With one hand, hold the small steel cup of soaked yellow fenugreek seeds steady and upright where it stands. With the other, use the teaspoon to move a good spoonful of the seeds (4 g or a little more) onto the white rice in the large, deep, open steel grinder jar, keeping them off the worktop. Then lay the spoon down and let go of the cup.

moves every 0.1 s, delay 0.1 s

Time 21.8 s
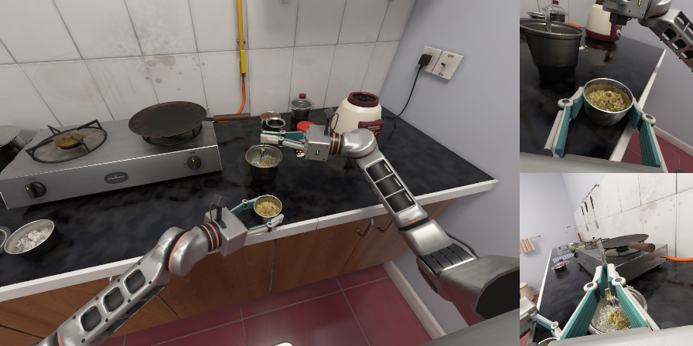C543 R503586384403502522522500597006e598614297 L503622344572530563566500425074e394622249

R497496501499499495500
R493490501497499489500
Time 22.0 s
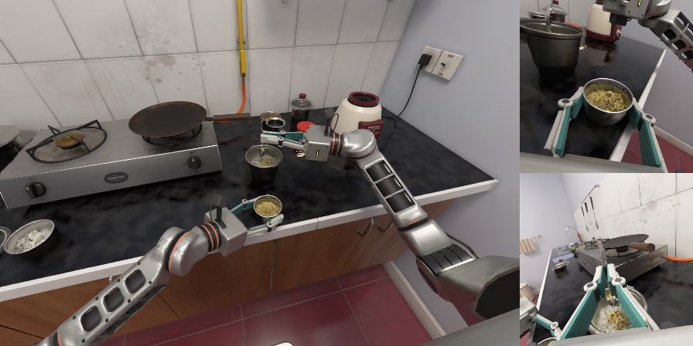C543 R502586384403502522522500597006e598614297 L503622344572530563566500425074e394622249

R489483502496499480500
R485479503494500473500
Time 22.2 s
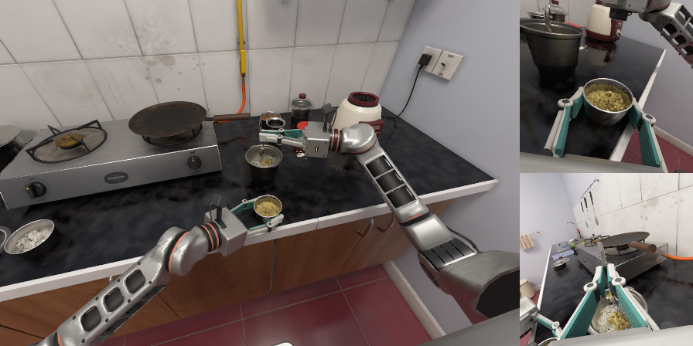C543 R501584384403508521521501598006e599612299 L503622344572530563566500425074e394622249

R483481504493500467500
R483486505492501464500
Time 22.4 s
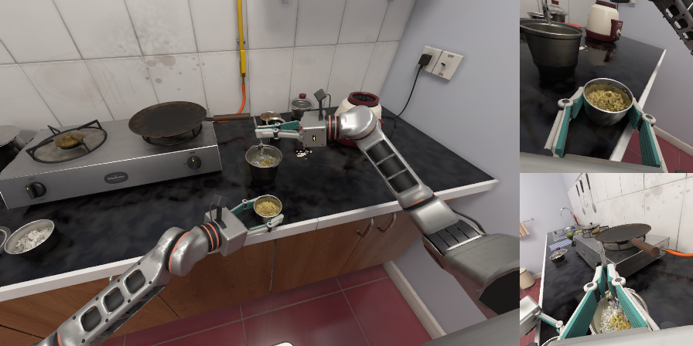C543 R498581385405524520521500598006e602605306 L503622344572530563566500425074e394622249

R484492506492501463500
R486498508492501463500
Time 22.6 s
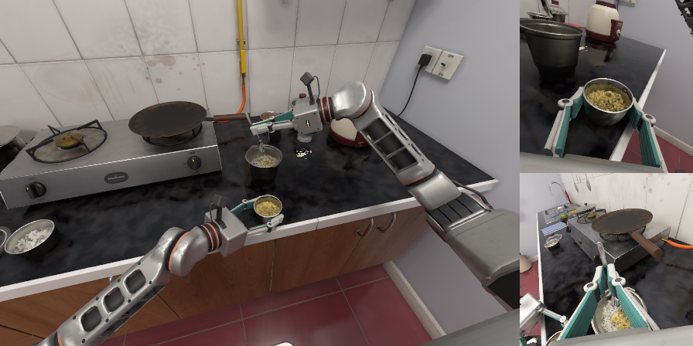C543 R495578385412543519521501598006e603594316 L503622345572530563566500425074e394622249

R490505511492501463500
R492510513492501463500
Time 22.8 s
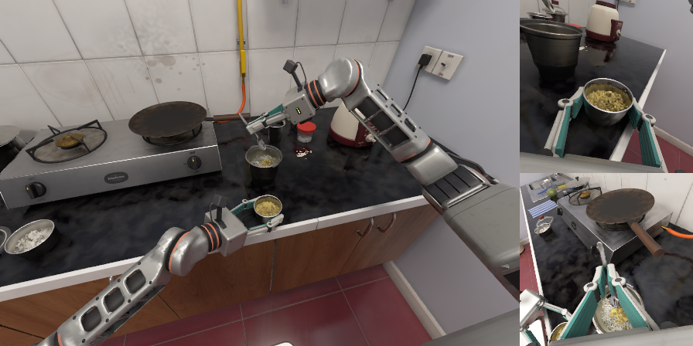C543 R493578387422561516521501598006e600582324 L503622345572530563566500425074e394622249

R495515514493500462500
R496517514493500462500
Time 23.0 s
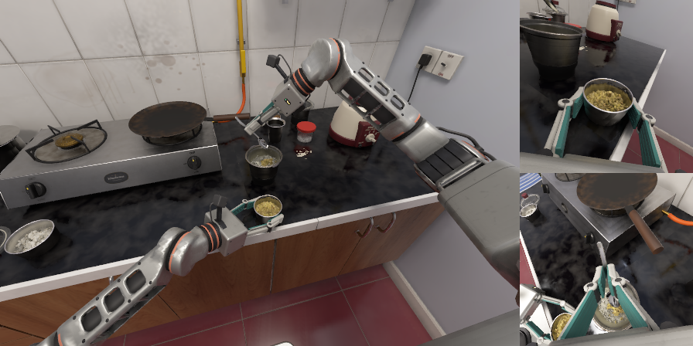C543 R491580389436576513522501598006e594570331 L503622345572530563566500425074e394622249

R499519513493500463500
R501519513493501466500
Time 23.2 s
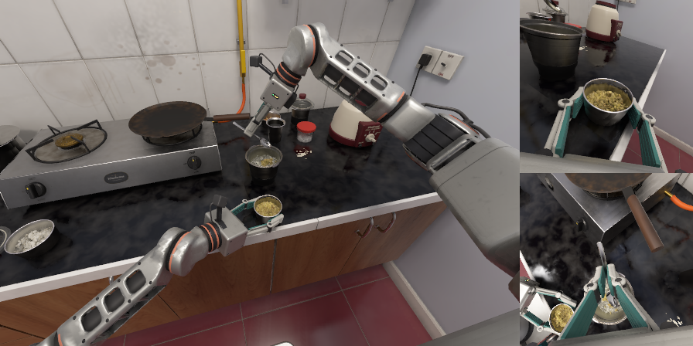C543 R490584391454588509521501598006e585559336 L503622345572530563566500425074e394622249

R502516510495501471500
R503512508496501478500
